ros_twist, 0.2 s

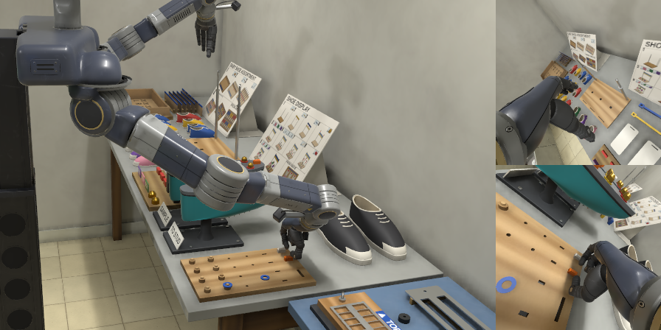R 561 -191 20, 0 7 -100, -1 100 7, 13, tips 18 27 106, 17 67 108, 7 43 74, -10 40 66, -21 39 59. L 539 559 429, -1 0 -100, -34 -94 0, 96, tips 15 12 123, 21 -106 124, 4 -106 125, -13 -107 122, -28 -104 102. Base. Camera -42 -1451 753, 33 88 -33, 94 -33 6

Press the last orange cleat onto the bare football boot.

right_twist: {linear: {x: 0.004, y: 0.010, z: -0.046}, angular: {x: 0.00, y: 0.00, z: 0.00}}
right_gripper: {position: 0.013}
right_thumb: {thumb_x: 0.000, thumb_y: 0.000, thumb_z: 0.000}
right_index: {index_x: 0.000, index_y: 0.000, index_z: 0.000}
right_middle: {middle_x: 0.000, middle_y: 0.000, middle_z: 0.000}
right_ring: {ring_x: 0.000, ring_y: 0.000, ring_z: 0.000}
right_little: {little_x: 0.000, little_y: 0.000, little_z: 0.000}
left_twist: {linear: {x: 0.000, y: 0.000, z: 0.000}, angular: {x: 0.00, y: 0.00, z: 0.00}}
left_gripper: {position: 0.096}
left_thumb: {thumb_x: 0.000, thumb_y: 0.000, thumb_z: 0.000}
left_index: {index_x: 0.000, index_y: 0.000, index_z: 0.000}
left_middle: {middle_x: 0.000, middle_y: 0.000, middle_z: 0.000}
left_ring: {ring_x: 0.000, ring_y: 0.000, ring_z: 0.000}
left_little: {little_x: 0.000, little_y: 0.000, little_z: 0.000}
cmd_vel: {linear: {x: 0.000, y: 0.000}, angular: {z: 0.00}}
